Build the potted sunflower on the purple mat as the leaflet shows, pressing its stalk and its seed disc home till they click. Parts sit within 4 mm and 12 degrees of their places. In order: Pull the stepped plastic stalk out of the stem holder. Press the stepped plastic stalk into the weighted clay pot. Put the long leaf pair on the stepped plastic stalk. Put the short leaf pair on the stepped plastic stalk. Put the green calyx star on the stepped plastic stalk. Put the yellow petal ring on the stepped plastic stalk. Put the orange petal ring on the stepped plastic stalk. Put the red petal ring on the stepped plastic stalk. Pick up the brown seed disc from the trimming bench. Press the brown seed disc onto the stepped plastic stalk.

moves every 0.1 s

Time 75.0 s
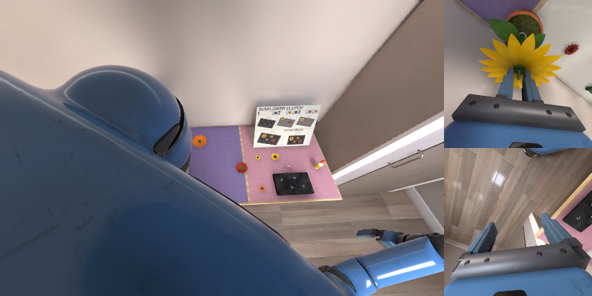C559 R653682243500600500430500571094e580644218 L376684420478591535415500447021e435628334 E545560

L500501499500500500511
hold
hold
hold
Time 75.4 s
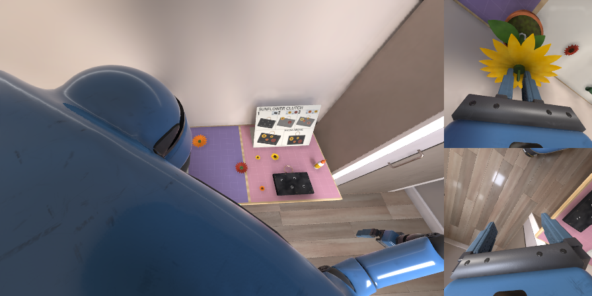C559 R653682243500600500430500571094e580644218 L376685419478591535415500447028e435628334 E545560

hold
hold
L500500500
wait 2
L502490497
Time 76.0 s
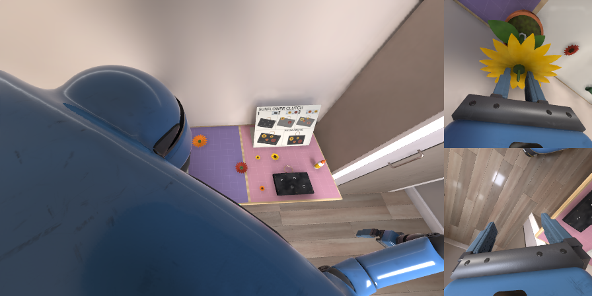C559 R653682243500600500430500571094e580644218 L376684419478591535415500447032e435628334 E545560

L506480493500500500497
L511477490
L517478489500501500500
L532487490500503500500
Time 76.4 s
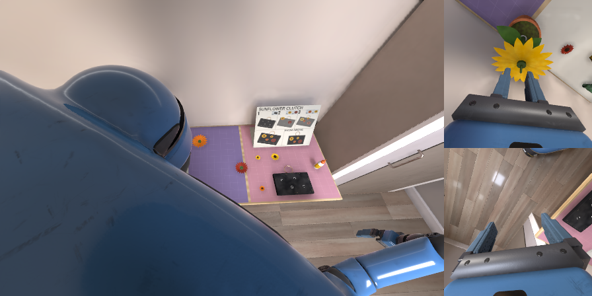C559 R653682243500600500430500571094e580644218 L382674415478591536415500448030e438633330 E545560

L546498491500504500500
L553507493500505500500
L554513494500506500500
L552518495500506500500
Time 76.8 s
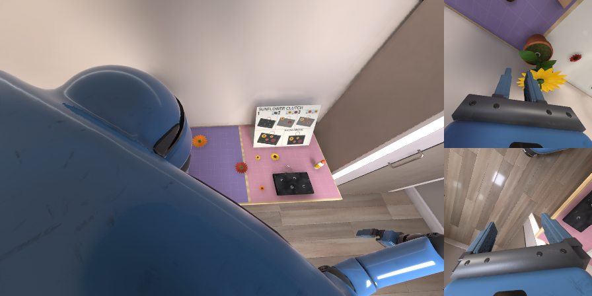C559 R653682243500600500430500571094e580644218 L405678412480591538411499455029e450641321 E545560

L550521495500506500500
L549525495500506499500
L547528495500506499500
L545530495500506500500
